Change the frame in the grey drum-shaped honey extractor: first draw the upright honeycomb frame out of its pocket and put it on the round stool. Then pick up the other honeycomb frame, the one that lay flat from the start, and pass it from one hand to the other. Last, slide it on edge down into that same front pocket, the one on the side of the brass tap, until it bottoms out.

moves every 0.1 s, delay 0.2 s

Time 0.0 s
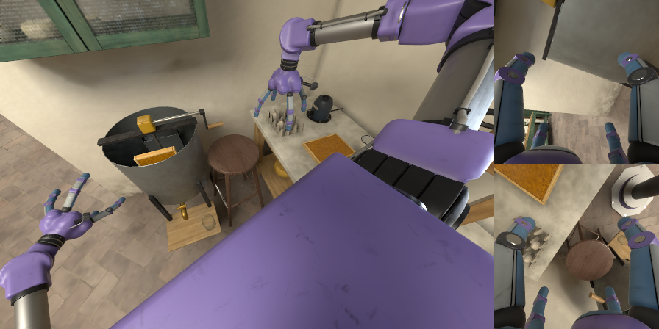C553 R538615411500600500402500481195t500390679i609500679m500609679r391500679 L341659326487529595594534502195t500610679i610500679m500390679r390500679

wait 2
R499500499
R498501498500501502500
R497502497500502503500
R496504496499502504500
R493504494499503504500
R491504493499503505500
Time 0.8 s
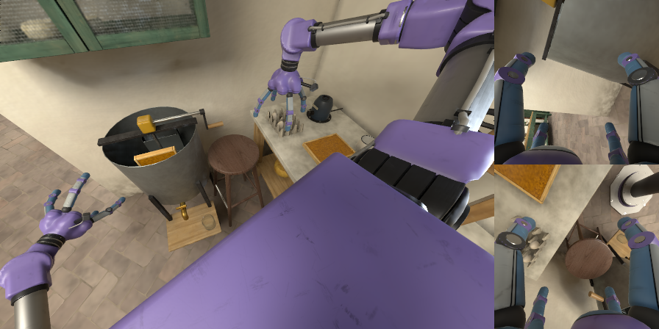C553 R537616410497600500402497483195t500390679i609500679m500609679r391500679 L341659326487529595594534502195t500610679i610500679m500390679r390500679

R489505492499503506500
R486505492499504507500
R483504490499504508500
R481503490499504509500
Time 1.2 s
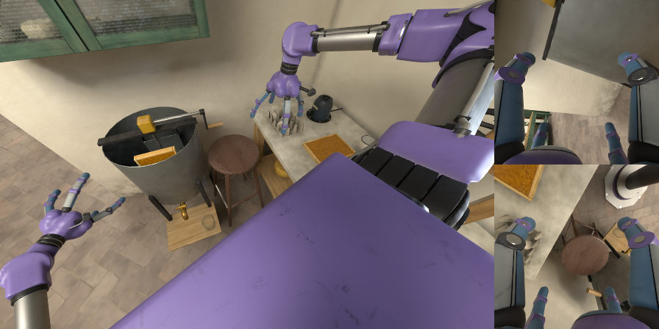C553 R533617407491600499401490486195t500390679i609500679m500609679r391500679 L341659326487529595594534502195t500610679i610500679m500390679r390500679

R479503490498503509500
R476501490498503509500
R474499489499503509500
R473498489499503510500
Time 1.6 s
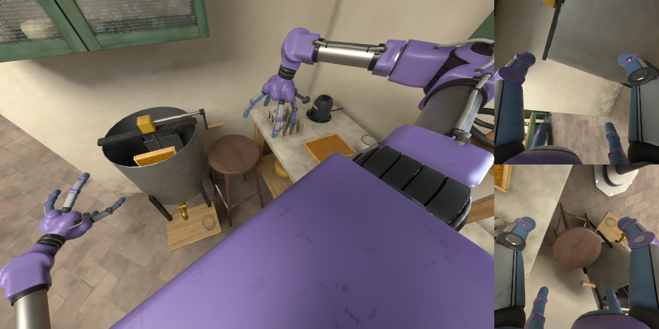C553 R525619403478598498403478492195t500390679i609500679m500609679r391500679 L341659326487529595594534502195t500610679i610500679m500390679r390500679

R473497490499503510500
R472495490499503509500
R472494490499502508500
R474493491499501508500
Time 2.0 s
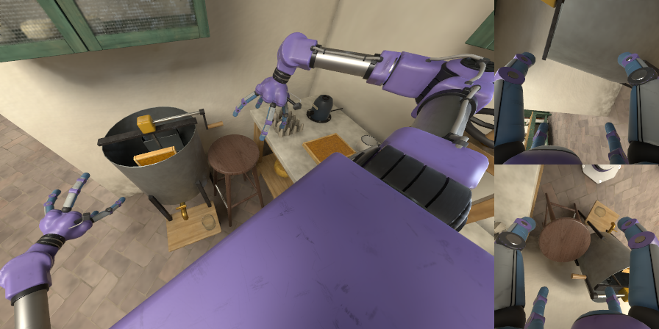C553 R513618398466594497406466497195t500390679i609500679m500609679r391500679 L341659326487529595594534502195t500610679i610500679m500390679r390500679

R475493493498501507500
R477493494498501506500
R481493494500501505500
R486494494500501504500
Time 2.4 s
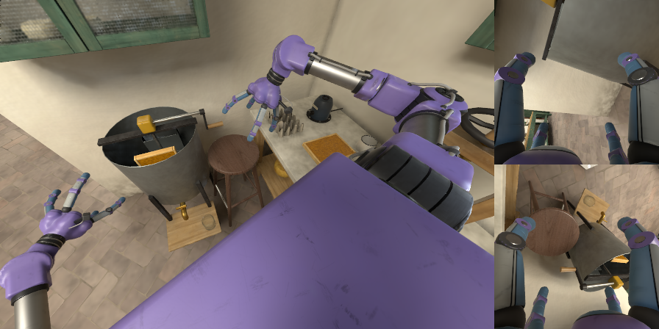C553 R502614394455589497411455500195t500390679i609500679m500609679r391500679 L341659326487529595594534502195t500610679i610500679m500390679r390500679

R489496496500501503500
R493497498500500502500
R497498498
hold
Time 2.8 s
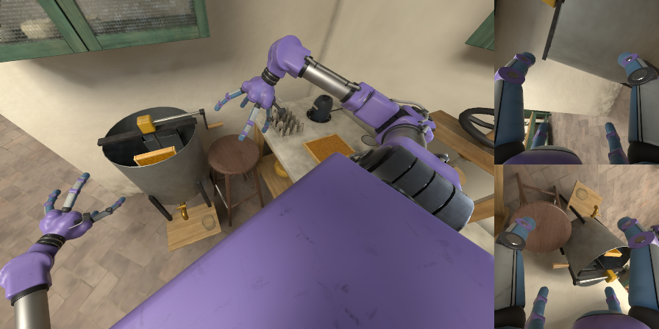C553 R495612392450586497414450502195t500390679i609500679m500609679r391500679 L341659326487529595594534502195t500610679i610500679m500390679r390500679

hold
hold
R496500501499500502500t500507500i493500500m500493500r507500500
R490500501498500504500t500512500i488500500m500488500r512500500
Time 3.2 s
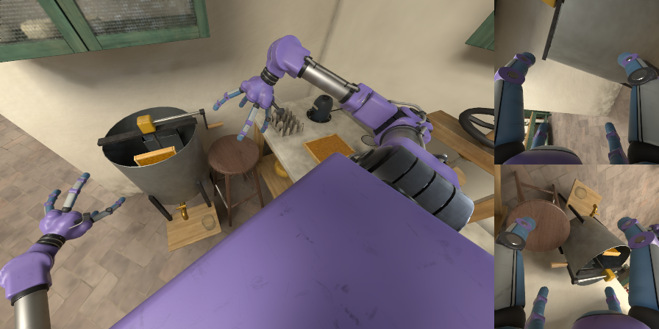C553 R495611392449586497414449501195t500390679i609500679m500609679r391500679 L341659326487529595594534502195t500610679i610500679m500390679r390500679

R478501499496501506500t500511500i489500500m500489500r511500500
R468502496495501508500t500508500i489500500m500489500r511500500
R460504492494502509500t500506500i489500500m500489500r511500500
R457505488493504508500t500505500i489500500m500489500r511500500
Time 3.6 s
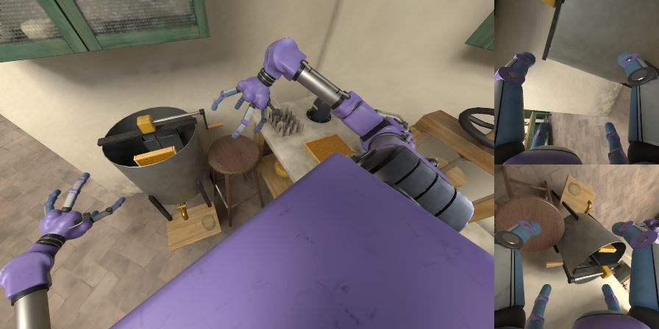C553 R486611391442581493419442505173t500403679i596500679m500596679r404500679 L341659326487529595594534502195t500610679i610500679m500390679r390500679

R454505485493505507500t500506500i489500500m500489500r511500500
R452504485493506506500t500507500i489500500m500489500r511500500
R453502487493507504500t500508500i489500500m500489500r511500500
R454502490493508503500t500508500i489500500m500489500r511500500
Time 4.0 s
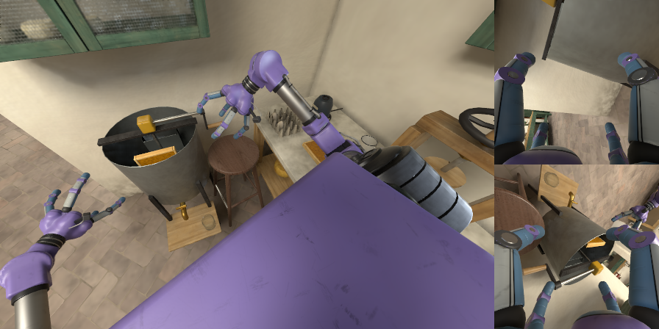C553 R470613386434574489425436515154t500410679i584500679m500584679r416500679 L341659326487529595594534502195t500610679i610500679m500390679r390500679

R454502493492508502500t500509500i489500500m500489500r511500500
R452504496492507501500t500509500i489500500m500489500r511500500
R449506498492505499500t500509500i488500500m500488500r512500500
R447508497492503497500t500509500i488500500m500488500r512500500
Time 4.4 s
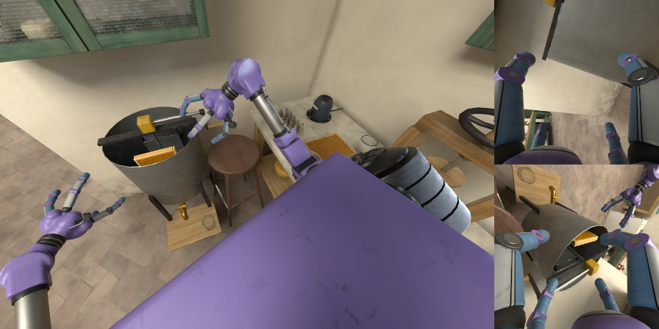C553 R450614382430570488430435530130t500421679i570500679m500570679r430500679 L341659326487529595594535502195t500610679i610500679m500390679r390500679

R446509495493501495500t500511500i488500500m500488500r512500500
R446510491494501493500t500512500i494500500m500494500r506500500
R448511488495500491500t500512500i494500500m500494500r506500500
R456512486496501490500t500512500
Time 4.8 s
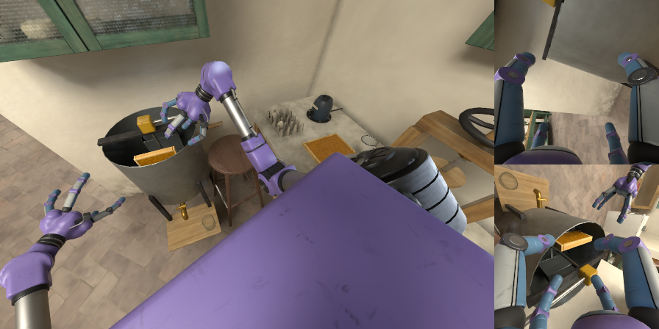C553 R424618380434573481427445541100t500436679i556500679m500556679r444500679 L341659326487529595594535502195t500610679i610500679m500390679r390500679

R464512486498502491500t500507498i486500497m500486497r514500497
R476509490499503493500t500505500i499500500m500499500r501500500
R486506494499503495500i502500500m500502500r498500500
R495503498500502497500
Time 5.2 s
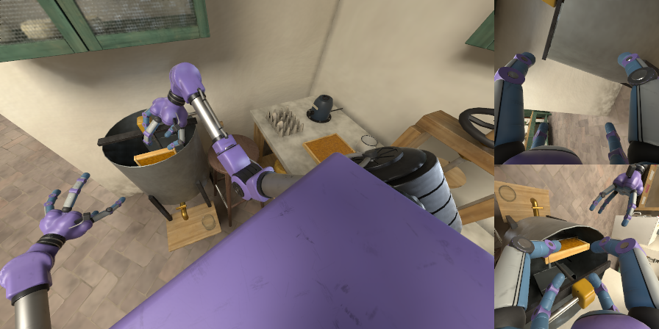C553 R410623374443579478422455544081t500447678i547500678m500547678r453500678 L341659326487529595594534502195t500610679i610500679m500390679r390500679

hold
hold
hold
R500500500
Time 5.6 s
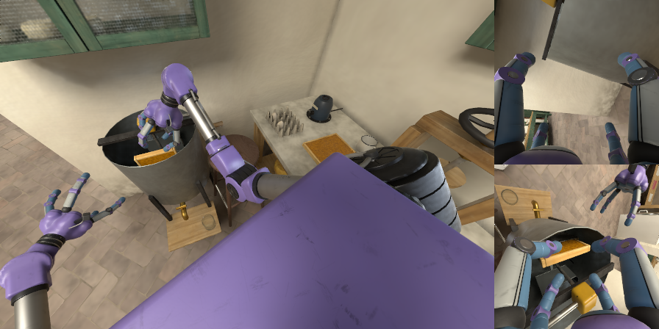C553 R408624373445581479421458546084t500448679i552500679m500552679r448500679 L341659326487529595594534502195t500610679i610500679m500390679r390500679

R498502500t500512500i488500500m500488500r512500500
R493505501
R486511502t500502499i498500499m500498499r502500499
R478517503t500509497i487500496m500487496r513500496
R473523504t500502500i497500500m500497500r503500500
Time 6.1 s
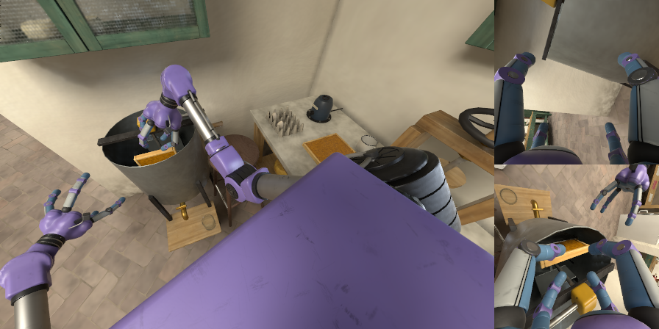C553 R405626374445581479421459546065t500458679i543500679m500543679r457500679 L341659326487529595594534502195t500610679i610500679m500390679r390500679

R470525504t500510497i487500496m500487496r513500496
R472527503t500517493i477500490m500477490r523500490
R478528503t500498501i503500502m500503502r497500502
R487528502
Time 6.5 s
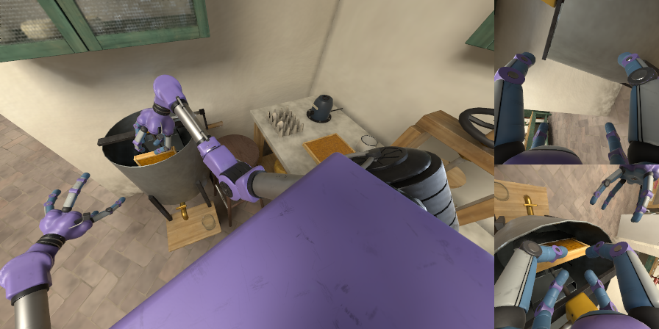C553 R394635375446581478421459545049t500465677i534500676m500534676r466500676 L341659326487529595594534502195t500610679i610500679m500390679r390500679

R494527500
R498524499
R500521499
R501516500
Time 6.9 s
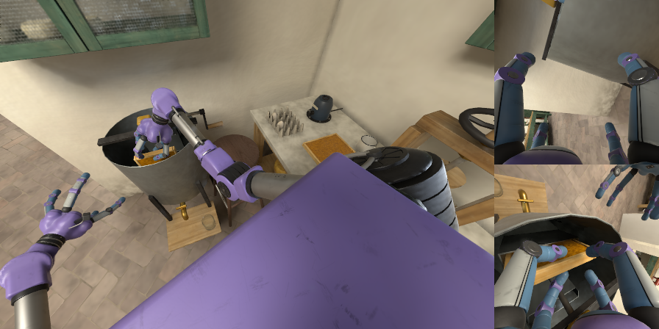C553 R389646376445581478421459545058t500461679i539500679m500539679r461500679 L341659326487529595594534502195t500610679i610500679m500390679r390500679

R501511499
R500507499
hold
hold
